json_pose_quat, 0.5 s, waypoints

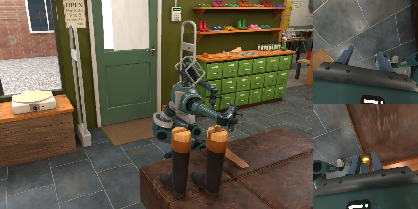R 385 -249 568, 1 0 -100, 27 -96 0, 31. L 383 251 563, -1 1 -100, -35 -94 0, 71. Base. Camera -507 -2263 1557, 11 93 -34, 99 -12 0
{"right": {"position": [0.385, -0.249, 0.568], "rotation": [0.000, -0.991, -0.134, -0.006], "gripper": 0.031}, "left": {"position": [0.383, 0.251, 0.563], "rotation": [0.002, -0.984, 0.177, 0.006], "gripper": 0.071}, "base": [0.000, 0.000, 0.000]}

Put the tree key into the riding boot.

{"right": {"gripper": 0.029}, "base": [-0.034, -0.003, -0.113]}
